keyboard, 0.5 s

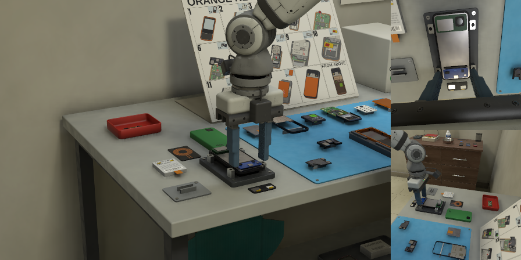R 92 445 1075, 0 100 0, 89 0 46, 51. Camera 490, 0 34 94, 100 1 0

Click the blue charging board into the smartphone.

> r1 x23
